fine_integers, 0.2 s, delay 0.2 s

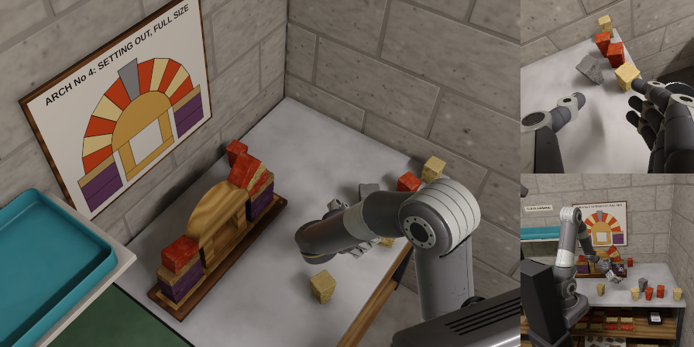R 523 -85 177, 36 -69 -62, -93 -22 -30, 70, tips 0 -48 175, 30 45 178, 0 45 178, -30 45 178. Base. Camera -118 476 1376, 59 -25 -77, -40 -92 -1
52255,-8545,17731,19153,-17477,11721,6958,0,-4757,17549,3034,4526,17803,0,4531,17798,-3034,4530,17818,0,0,0

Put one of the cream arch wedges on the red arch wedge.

51486,-13989,16056,19974,-13659,11423,7032,0,-4796,17552,3034,4597,17806,0,4603,17801,-3034,4602,17820,1,1,1
